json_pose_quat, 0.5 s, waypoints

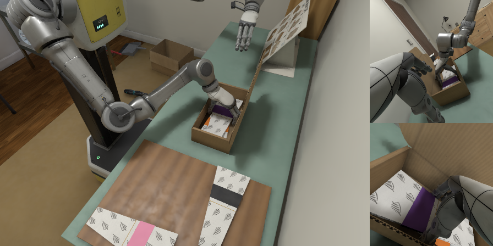R 632 14 826, 0 0 -100, 100 2 0, 98, tips 9 -6 134, 25 108 136, 7 108 135, -11 108 131. L 595 262 1003, 8 -42 -91, -16 89 -42, 104, tips 9 11 133, 25 -111 135, 6 -113 134, -11 -114 131. Base. Camera 771 -633 1525, -29 58 -76, 90 44 0
{"right": {"position": [0.632, 0.014, 0.826], "rotation": [0.001, -0.699, -0.716, 0.001], "gripper": 0.098, "thumb": [0.009, -0.006, 0.134], "index": [0.025, 0.108, 0.136], "middle": [0.007, 0.108, 0.135], "ring": [-0.011, 0.108, 0.131]}, "left": {"position": [0.595, 0.262, 1.003], "rotation": [0.023, -0.088, 0.972, -0.216], "gripper": 0.104, "thumb": [0.009, 0.011, 0.133], "index": [0.025, -0.111, 0.135], "middle": [0.006, -0.113, 0.134], "ring": [-0.011, -0.114, 0.131]}, "base": [0.000, 0.000, 0.000]}

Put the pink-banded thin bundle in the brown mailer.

{"right": {"position": [0.632, 0.009, 0.875], "gripper": 0.096, "thumb": [0.009, -0.006, 0.133], "index": [0.025, 0.108, 0.135]}, "left": {"thumb": [0.009, 0.011, 0.132], "index": [0.025, -0.113, 0.134]}}
